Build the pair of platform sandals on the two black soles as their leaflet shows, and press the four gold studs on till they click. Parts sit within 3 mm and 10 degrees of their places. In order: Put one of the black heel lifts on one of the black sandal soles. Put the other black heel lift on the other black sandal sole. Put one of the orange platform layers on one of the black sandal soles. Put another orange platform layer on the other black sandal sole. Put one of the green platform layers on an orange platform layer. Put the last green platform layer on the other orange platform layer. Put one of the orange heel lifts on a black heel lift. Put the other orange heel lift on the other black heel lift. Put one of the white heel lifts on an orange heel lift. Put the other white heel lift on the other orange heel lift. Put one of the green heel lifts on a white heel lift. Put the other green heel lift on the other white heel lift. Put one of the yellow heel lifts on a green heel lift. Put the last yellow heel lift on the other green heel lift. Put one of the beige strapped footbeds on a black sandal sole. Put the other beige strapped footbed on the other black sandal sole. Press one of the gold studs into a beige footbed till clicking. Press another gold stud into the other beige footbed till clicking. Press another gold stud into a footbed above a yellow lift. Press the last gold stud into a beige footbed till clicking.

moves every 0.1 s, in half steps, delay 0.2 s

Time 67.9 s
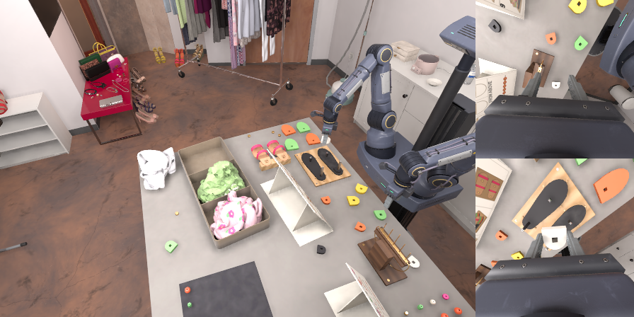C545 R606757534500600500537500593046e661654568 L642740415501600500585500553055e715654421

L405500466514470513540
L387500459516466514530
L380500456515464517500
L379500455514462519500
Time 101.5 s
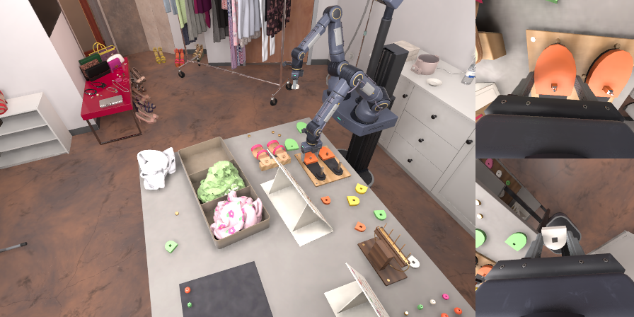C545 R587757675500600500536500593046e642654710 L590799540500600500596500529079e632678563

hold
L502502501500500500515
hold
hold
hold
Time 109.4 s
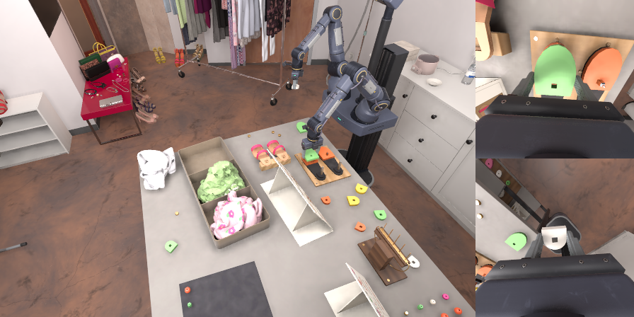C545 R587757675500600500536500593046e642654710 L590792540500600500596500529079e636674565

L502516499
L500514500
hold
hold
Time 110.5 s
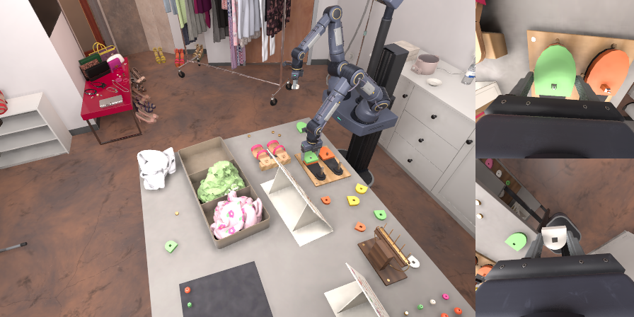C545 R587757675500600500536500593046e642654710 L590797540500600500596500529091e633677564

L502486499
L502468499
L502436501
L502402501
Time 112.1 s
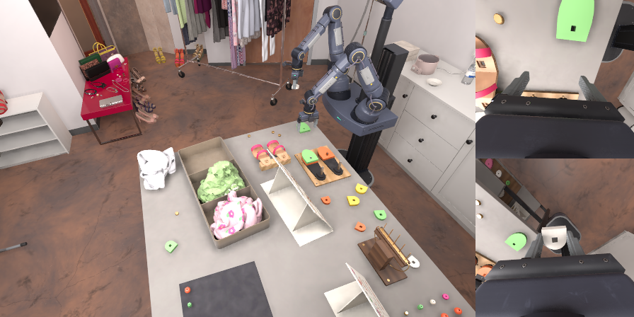C545 R587757676500600500536500593046e642654710 L594784594500600500597500526102e643664595

L505522579
L505514555
L504506528
L503502510
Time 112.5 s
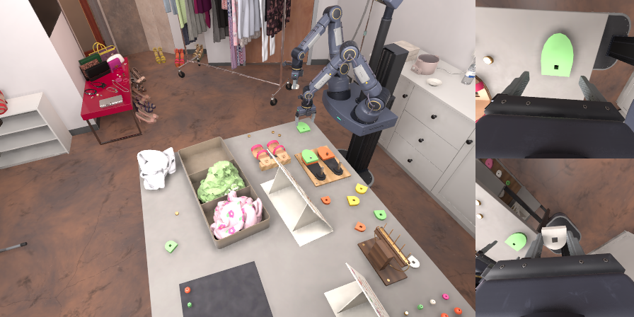C545 R587757676500600500536500593046e642654710 L595790616500600499597500525102e641668609

L502500501
hold
hold
hold
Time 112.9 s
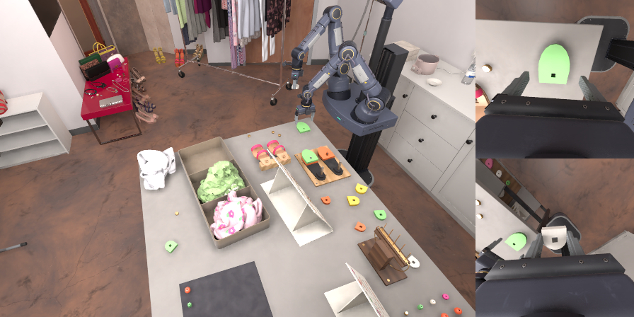C545 R587757676500600500536500593046e642654710 L595791619500600500597500525102e640669611

hold
hold
L503498497
hold
L503500497
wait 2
L501516498
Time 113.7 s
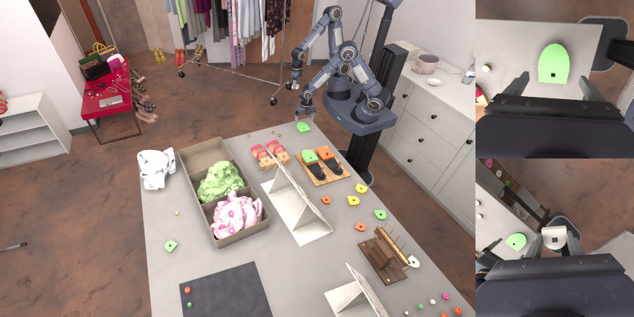C545 R587757676500600500536500593046e642654710 L596791619500600500597500524102e640669611

L498534494501500502500e477522508
L498550494e467530509
L500556494e464534506
L501546498e470530504
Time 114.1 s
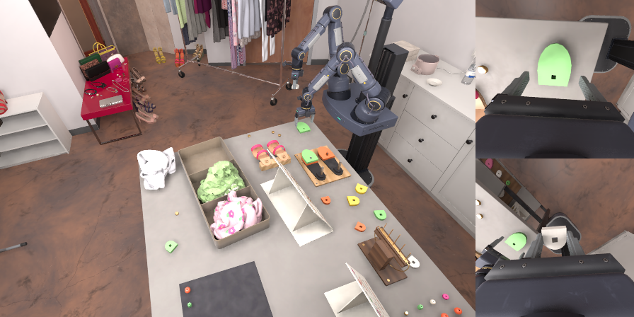C545 R587757676500600500536500593046e642654710 L595796619500600500597500525102e638671612

L502528499502500499473e482520503
L502510499e492508500
Le498502499
hold
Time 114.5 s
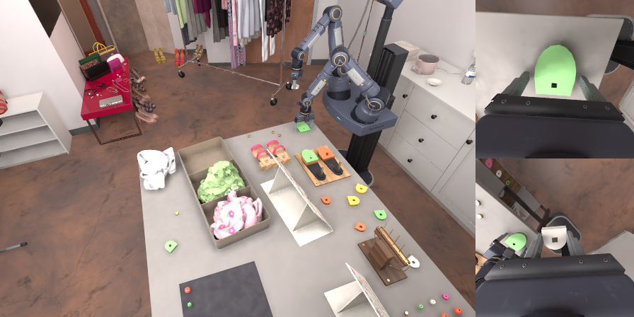C545 R587757676500600500536500593046e642654710 L595805618500600500597500524102e632677613

hold
hold
hold
hold
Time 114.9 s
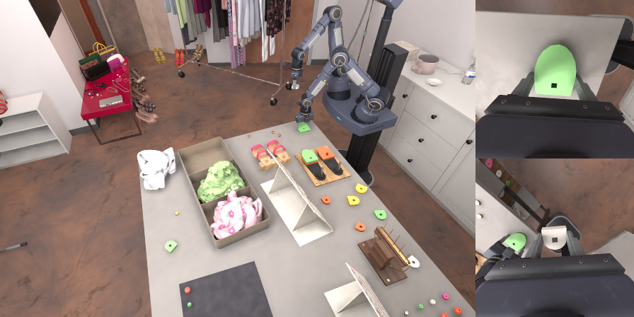C545 R587757676500600500536500593046e642654710 L595805618500600501597500524079e632677613

L502496499
L504482499
L504464493
L513446465
L522434436
L529434411500498500500
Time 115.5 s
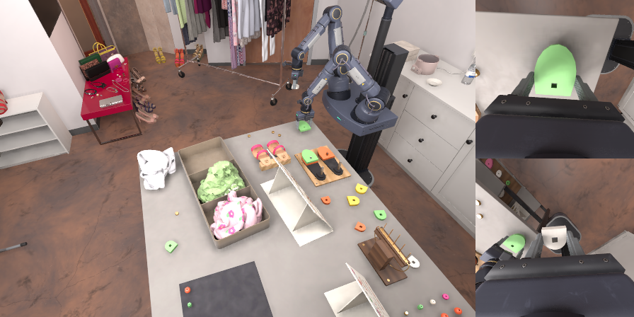C545 R587757676500600500536500593046e642654710 L595801618500600501597500525079e634675612

L534440397
L535444395498498501500
L535444395
L537446392500498500500e558468438
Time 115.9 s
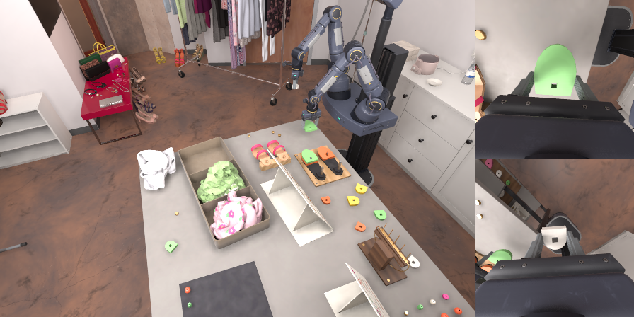C545 R587757676500600500536500593046e642654710 L601787598500600501597500525079e643664598

L536452390499496498500
L536466390
L536478384
L538492382500498500500
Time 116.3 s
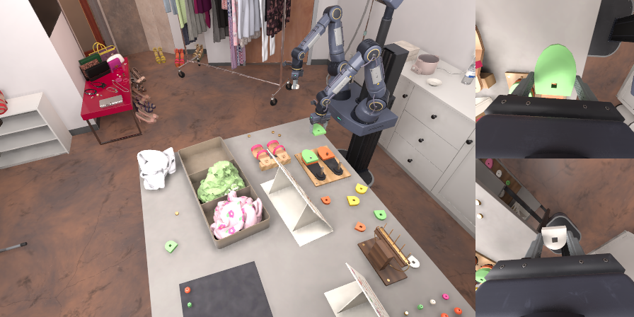C545 R587757676500600500536500593046e642654710 L607777578499600501596500527079e656657584

L536508390500496500500
L527534418
L514554455
L507550481
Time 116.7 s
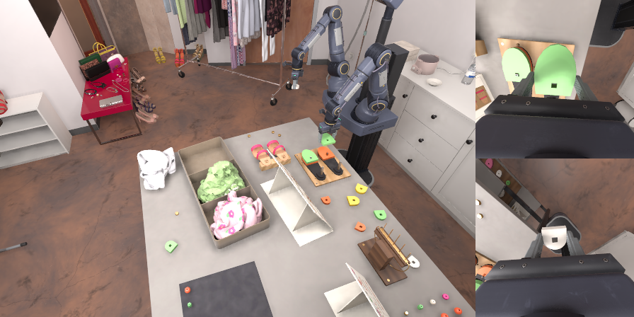C545 R587757675500600500536500593046e642654710 L615776552500600501596500529079e662656571

L503536497
L502516501
hold
hold
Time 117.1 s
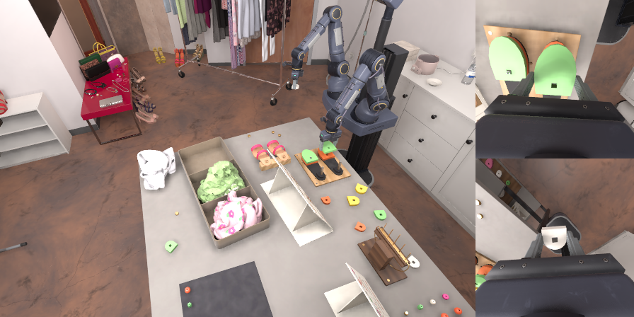C545 R587757675500600500536500593046e642654710 L617785548500600501596500529079e655661567

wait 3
L501498502
L499498502
hold
hold
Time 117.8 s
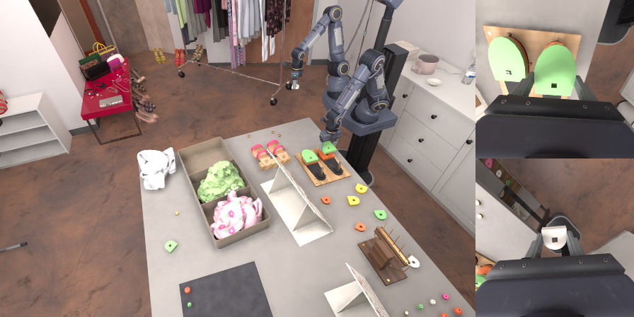C545 R587757675500600500536500593046e642654710 L617786548500600501596500529079e654661567

L502500501
Le496500507
hold
hold
hold
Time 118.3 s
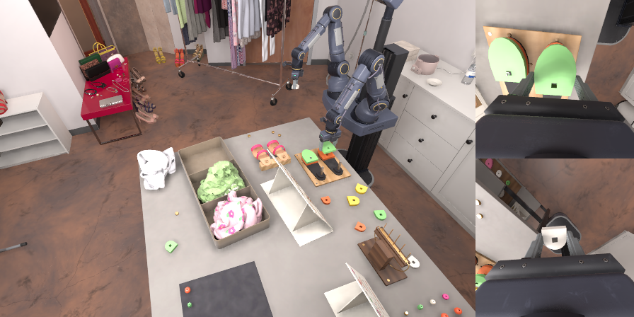C545 R587757675500600500536500593046e642654710 L616786548500600500596500529079e654661567

L502508499
L503518497498498501500
L503522497
L502522499
L502520501
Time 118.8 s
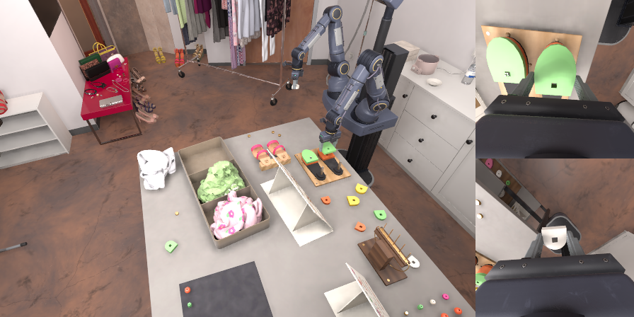C545 R587757675500600500536500593046e642654710 L616788548500600500596500529079e652662567

L502518501
L502516501
L502516499
L502516499
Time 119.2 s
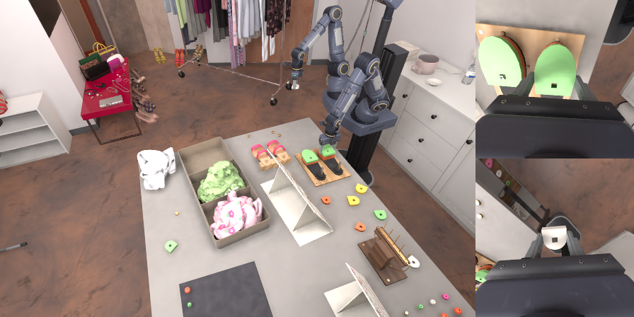C545 R587757675500600500536500593046e642654710 L616793548500600500595500530079e648664566

L502514499
L502508499
hold
hold
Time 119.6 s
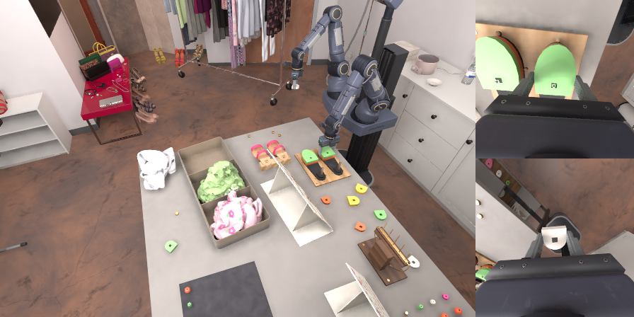C545 R587757675500600500536500593046e642654710 L616796548500600500595500530079e646667565

L502500499500500500515
hold
hold
hold
hold
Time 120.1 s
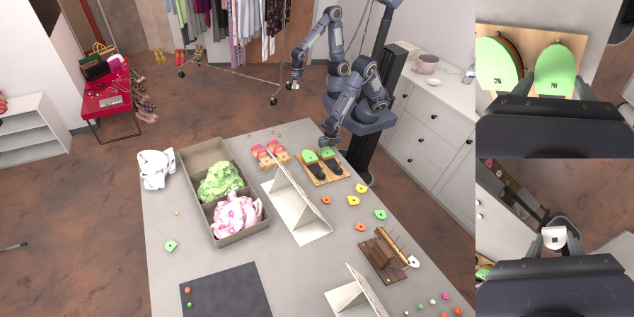C545 R587757675500600500536500593046e642654710 L616796548500600500595500530083e646667565

hold
L502486501
L502466501
L501434502
L496400501
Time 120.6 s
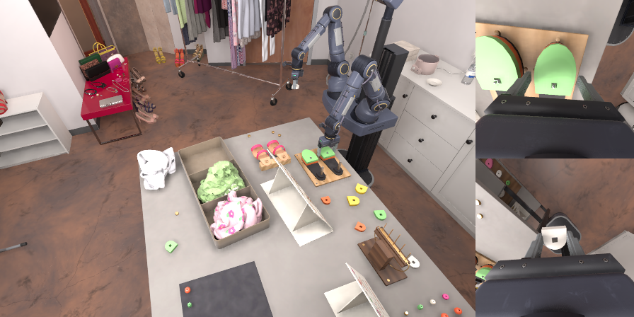C545 R587757675500600500536500593046e642654710 L617796548500600500595500530094e646666565

L468398505500502500461e554464531
L422432509500504500500e493496529
L384466516500506500500
L368486518499506498500
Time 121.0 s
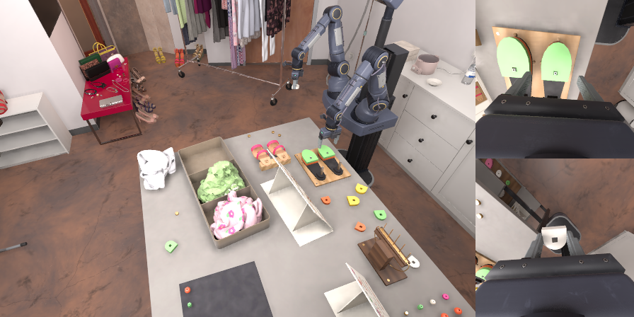C545 R587757675500600500536500593046e642654710 L614778548499600500596501529094e658658570

L374492516500506500500
L388494516501506502500
L416494513
L444496507501504502500
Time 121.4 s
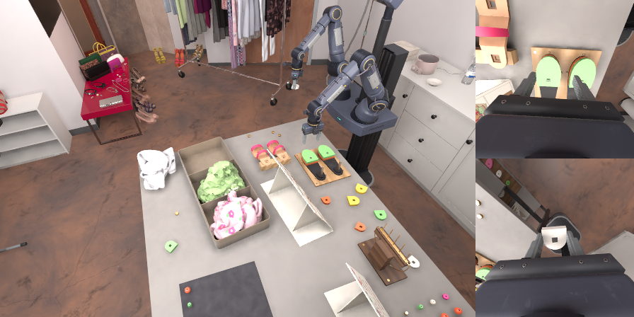C545 R587757675500600500536500593046e642654710 L591774551501600500597499526074e644665574

L468498503
L488498501
hold
hold
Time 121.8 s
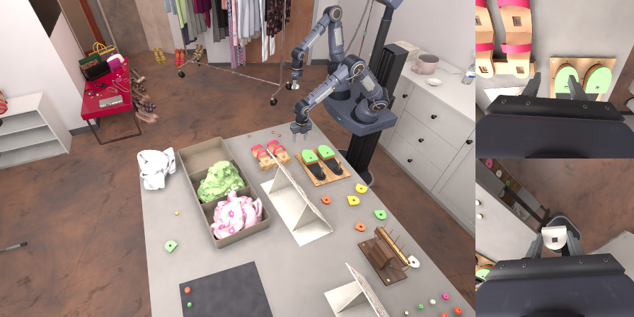C545 R587757675500600500536500593046e642654710 L574773554500600500597500522055e636671575

hold
hold
L504500499
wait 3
B500504500
B499515500
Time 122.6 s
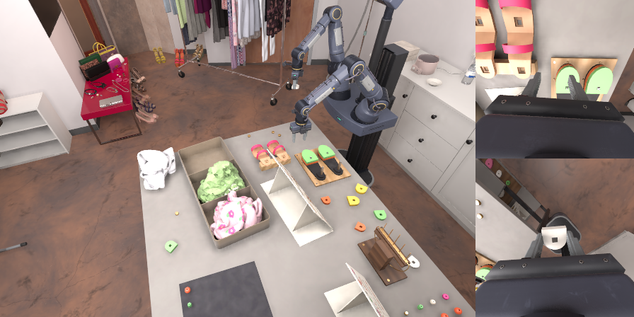C545 R587757676500600500536500593046e642654710 L574773554500600500597500522055e636671575

B497530500
B496544500
B495552500
B495556500
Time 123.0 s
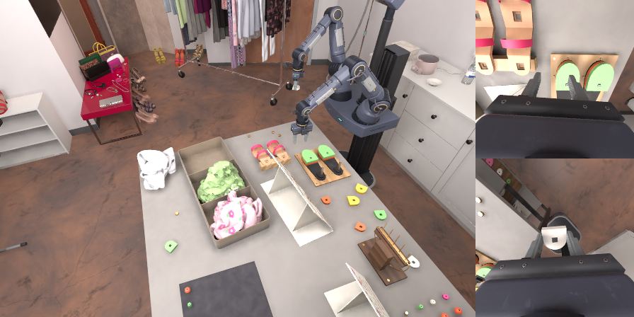C545 R589757671500600500536500593046e645654704 L576773549500600500597500522055e639671569

B495556500
B496548500
B497537500
B498521500
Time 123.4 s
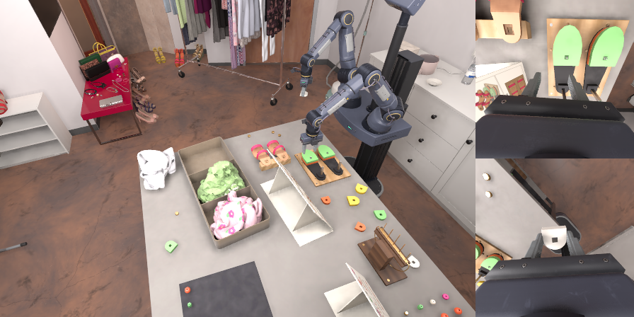C545 R598757648500600500536500593046e653654683 L586773527500600500597500523055e648671548

hold
L500496508498500501500
hold
hold
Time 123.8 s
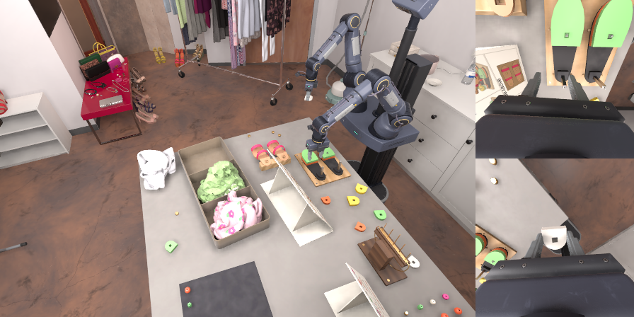C545 R602757639500600500536500593046e658654673 L590773517500600500597500522055e652671538

hold
hold
hold
hold
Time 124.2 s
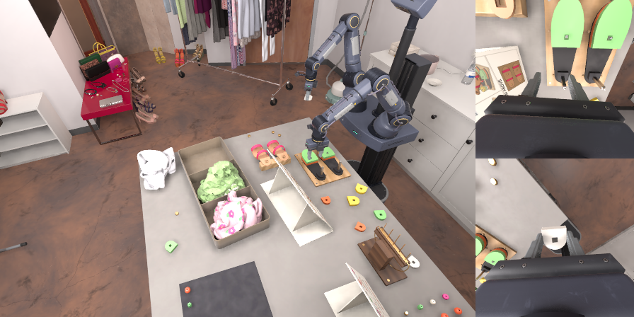C545 R602757639500600500536500593046e657654673 L590773517500600500597500523055e652670539

B501507500
B502519500
B504533500
B506545499
B507555499
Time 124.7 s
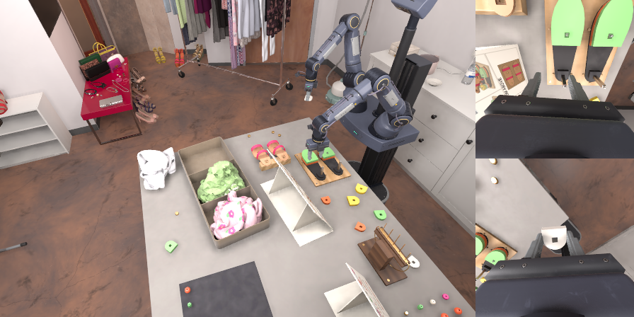C545 R602757637500600500536500593046e658654670 L590772515500600499597500522055e652670535

B507559499
B508563500
B508560500
B507553500
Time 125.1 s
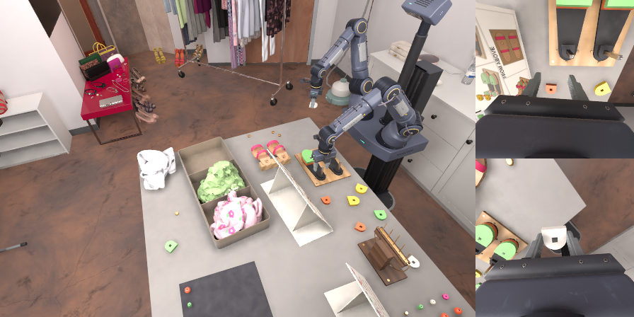C545 R607757615500600500536500593046e662654649 L594773493500600500597500522055e656671514

B505543499
B503529499
B502515500
hold
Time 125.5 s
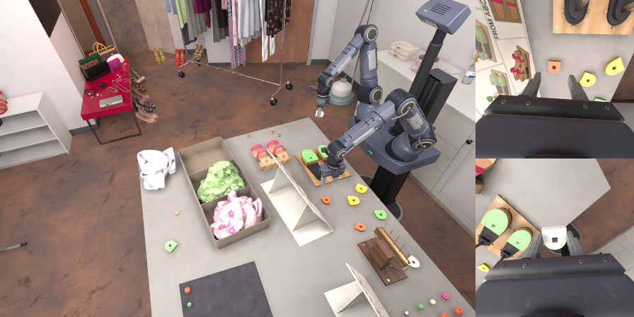C545 R611757592500600501536500593046e666654627 L598773470500600500597500522055e660670492

hold
hold
hold
hold
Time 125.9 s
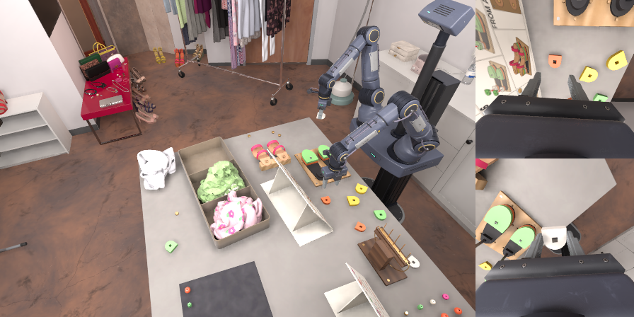C545 R611757589500600500536500593046e667654623 L598773468500600500598500522055e661670488

hold
hold
L502518501500500500511
L502542499
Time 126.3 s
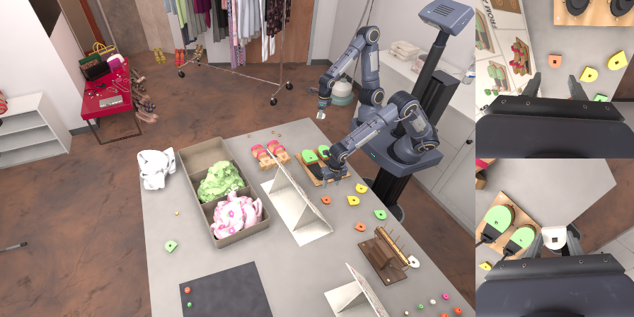C545 R611757589500600500536500593046e667654623 L599773467500600500597500522055e661670488

L502568499
L502578499500498500500
L502566501
L502542501
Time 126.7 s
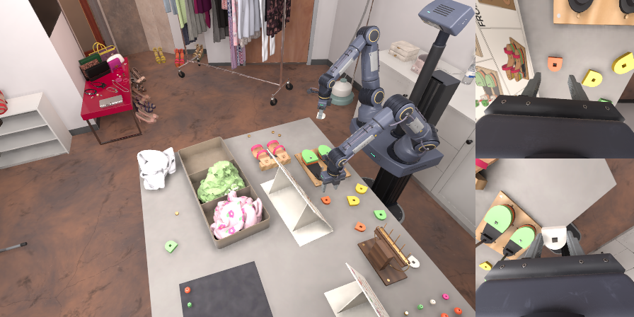C545 R611757589500600500536500593046e667654623 L599781467500600500597500522055e657674487

L502520501
hold
hold
hold
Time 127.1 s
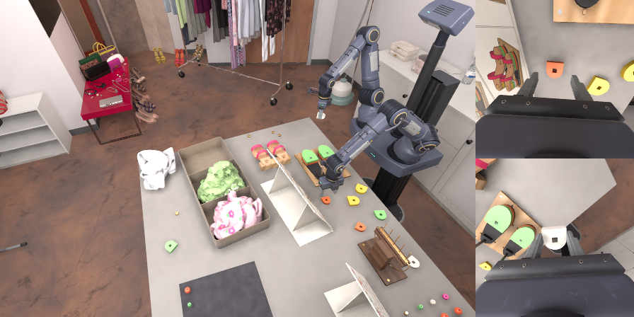C545 R611757589500600500536500593046e667654623 L599791467500600500597500523066e653679486

hold
L502516499
L502534501
L502550501
L501556502
L502546499e479530498
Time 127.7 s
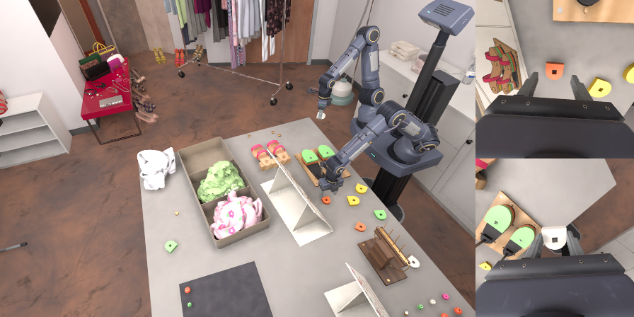C545 R611757589500600500536500593046e667654623 L599795468500600500597500523066e651681486

L502528499501500502460e486520502
L502510499501500502460
L502502499500500500460
L502498499500500500460
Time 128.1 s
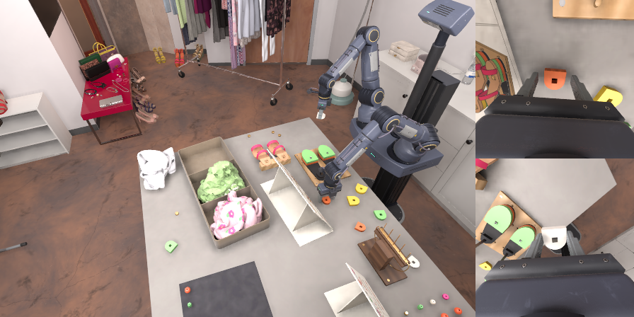C545 R611757589500600500536500593046e667654623 L599804468500600500597500523066e647687486

L502498501500500500460
L502498501500500500490
L500496500500500500490
L502480499500500500490
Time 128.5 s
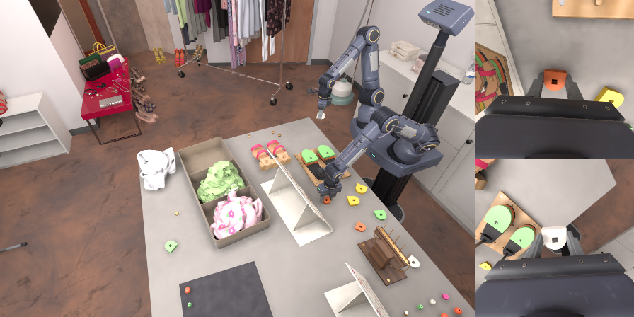C545 R611757589500600500536500593046e667654623 L599805468500600500597500523042e647687486

L501460504
L503438526
L504422551500498500500
L504416576500496500500
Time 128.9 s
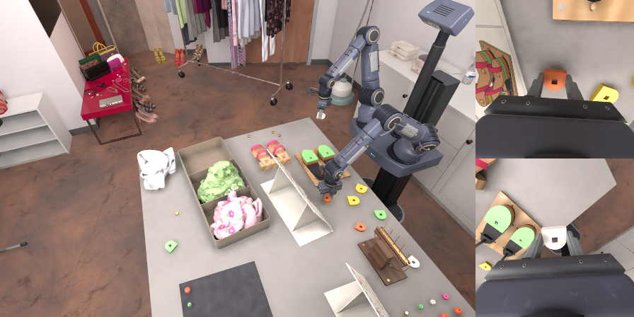C545 R611757589500600500536500593046e667654623 L599801468500600500597500523042e649684486

L507420592500496500500
L505428600500494500500
L506438602e530468562
L506458598501496498500e520480559
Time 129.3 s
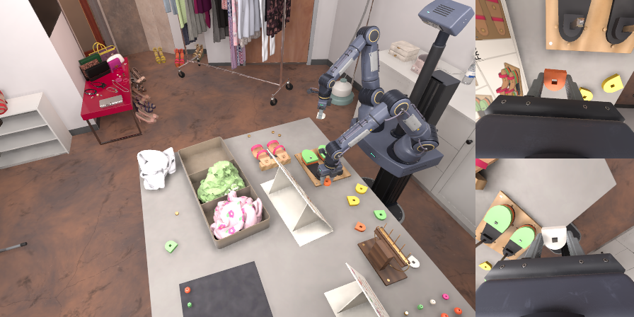C545 R611757589500600500536500593046e667654623 L599783485499600500597501526042e657673495

L506478590502496499500
L504494561500496500500
L504498538
L503498518
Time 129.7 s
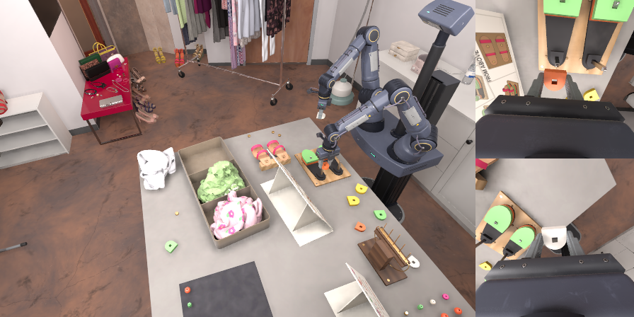C545 R611757589500600500536500593046e667654623 L600775503500600500596500529042e662668507

hold
hold
hold
hold
hold
